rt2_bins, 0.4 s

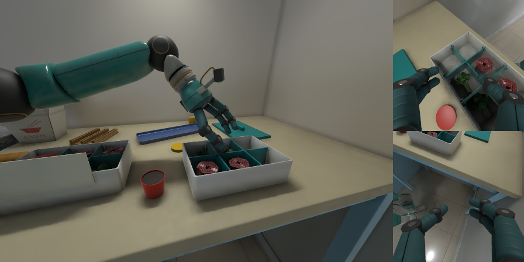R 404 -235 96, 33 56 -76, 93 -34 16, 39, tips 0 -29 146, 12 27 146, -12 28 147. L 482 148 73, 18 -63 -76, -98 -12 -13, 72, tips 0 45 145, 12 -44 146, -12 -44 147. Base. Head 32 20. Camera 187 49 195, 80 49 -35, 53 -85 0

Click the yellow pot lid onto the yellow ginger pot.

0 128 128 128 128 128 128 175 128 128 128 128 128 128 128 128 128 130 137 128 139 137 163 102 128 128 128 128 128 128 128 128 128 128 128 128 128 128
